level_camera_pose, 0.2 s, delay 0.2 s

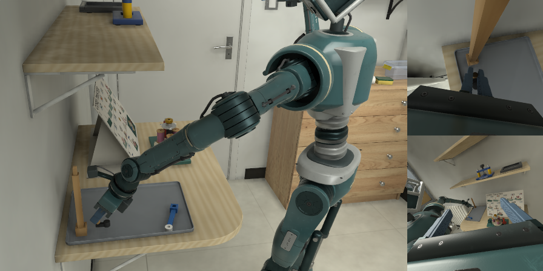R 286 157 1608, -76 7 -65, -64 12 76, 110. L -259 669 872, -56 82 13, 23 0 97, 11. Base. Camera 729, 2 43 90, 100 -4 0
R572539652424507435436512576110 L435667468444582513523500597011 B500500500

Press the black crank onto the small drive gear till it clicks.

L440659490449582525545500590000
